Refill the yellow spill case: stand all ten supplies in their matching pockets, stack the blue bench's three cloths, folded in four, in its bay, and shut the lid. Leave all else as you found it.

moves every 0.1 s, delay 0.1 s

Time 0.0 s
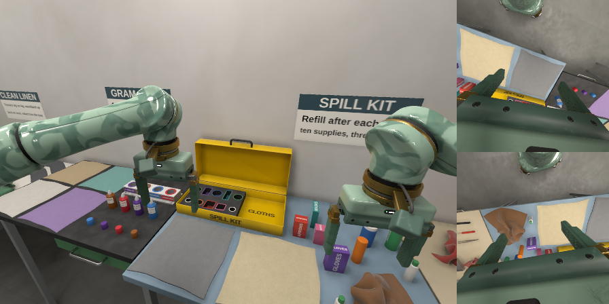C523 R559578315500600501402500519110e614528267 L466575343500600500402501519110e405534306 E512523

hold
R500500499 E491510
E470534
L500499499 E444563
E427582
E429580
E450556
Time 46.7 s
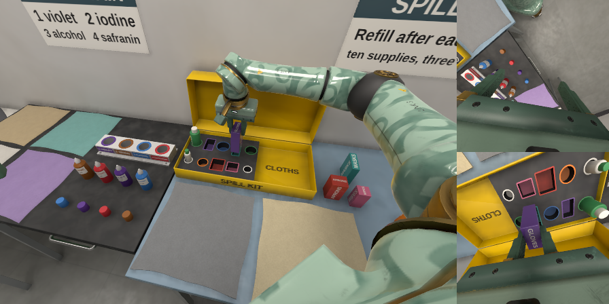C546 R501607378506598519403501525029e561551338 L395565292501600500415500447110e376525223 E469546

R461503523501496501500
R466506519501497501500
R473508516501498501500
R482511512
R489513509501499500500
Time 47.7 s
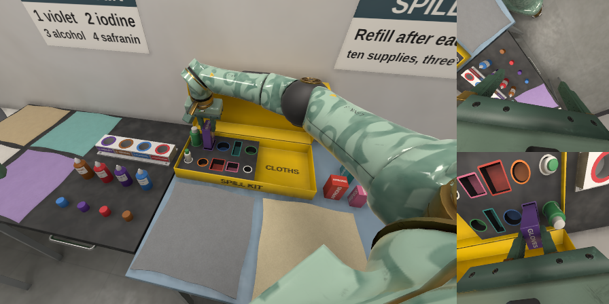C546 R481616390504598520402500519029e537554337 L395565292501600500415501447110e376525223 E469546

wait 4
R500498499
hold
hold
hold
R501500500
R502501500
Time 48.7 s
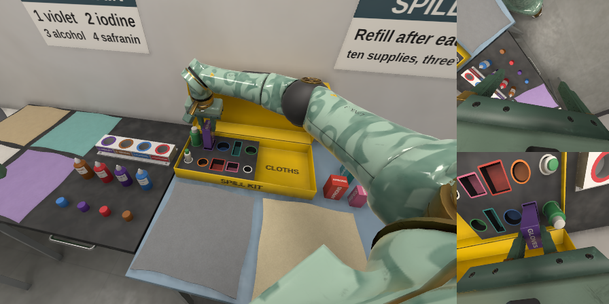C546 R481616390504598520402500519029e537554337 L395565292501600500415501447110e376525223 E469546

R501502499
R500503499
R500504499
R501504500
R500505500
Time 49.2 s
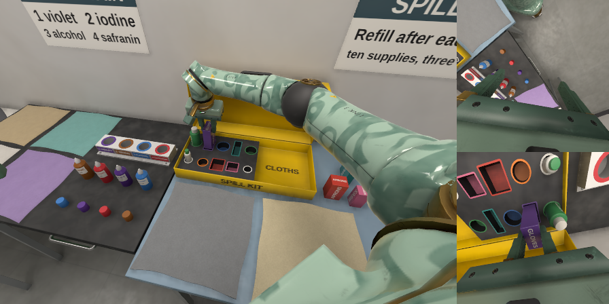C546 R481617390504598520402500519029e537555337 L395565292501600500415501447110e376525223 E469546

R500506499
R500508499
R501508500
R500508500
R500508500
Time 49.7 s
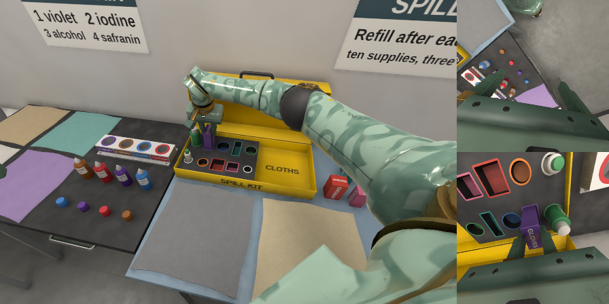C546 R481621390504598520402500519029e536557336 L395565292501600500415501447110e376525223 E469546

R500507499
R500505499
R500503499
hold
hold
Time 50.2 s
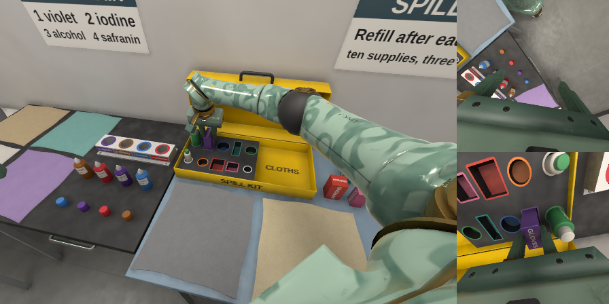C546 R481624390504598520402500519029e535559335 L395565292501600500415501447110e376525223 E469546

R501500500500500500510
R501500500500500500508
hold
hold
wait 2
R500492499
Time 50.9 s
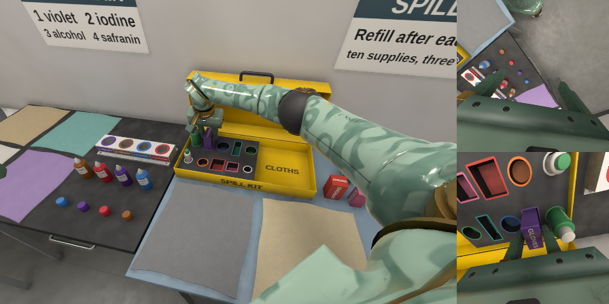C546 R481625390504598520402500519037e536559335 L395565292501600500415501447110e376525223 E469546

R500484499
R502476498
R507472495500500500503
R515471489
R524474483
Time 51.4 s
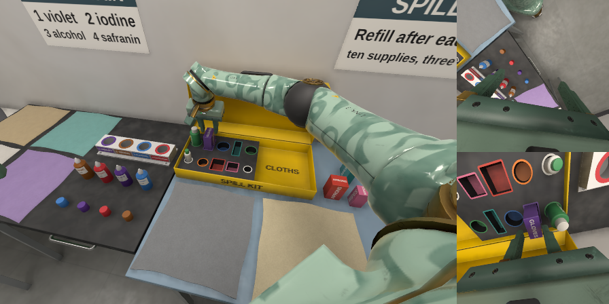C546 R483614389504598521402500519040e543553338 L395565292501600500415501447110e376525223 E469546

R535483482500501500500
R543491484
R547498486
R548500487500501499500
R549500487
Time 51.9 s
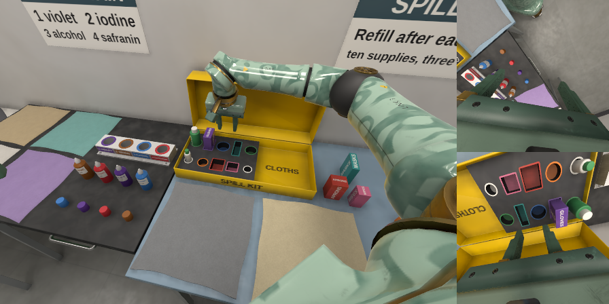C546 R503608381504598522402500519040e568549337 L394565292501600500415501447110e376525223 E469546

R549500487500501500503
R549500487
R549501488
R549500488500501499500
R549500487500502499500
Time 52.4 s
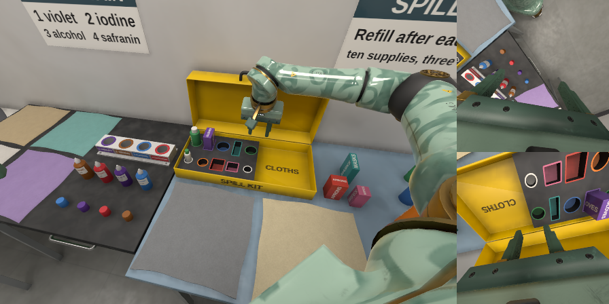C546 R528608375504597523402499521043e592547327 L394565292501600500415501447110e375525223 E469546

R549500487
R548500488500501500503
R548500488
R548500488500501500500
R548500487
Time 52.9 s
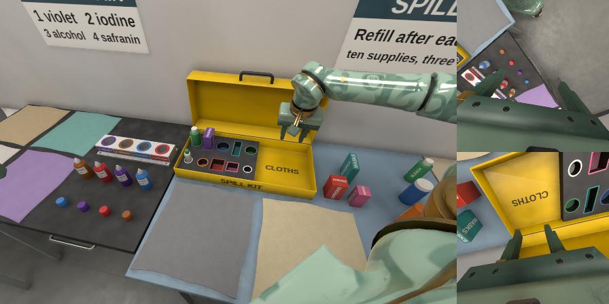C546 R556608368505597523403500523046e610542312 L394565292501600500415501447110e376525223 E469546

R548499488501501499500
R548500488
R548500488500501500500
R547500488500501500500
R546500488501501500503
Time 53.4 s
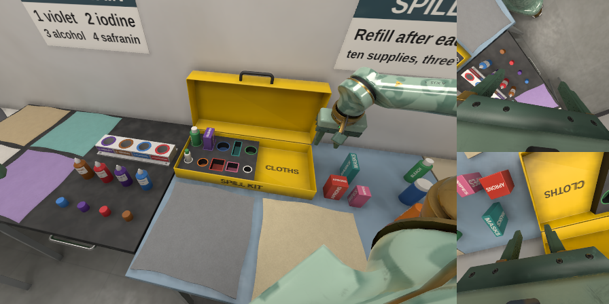C546 R579608363506597524403500524046e622535294 L394565292501600500415501447110e376525223 E469546

R541503490501501500500
R535506492
R526511495
R518515496
R512516497e501504498
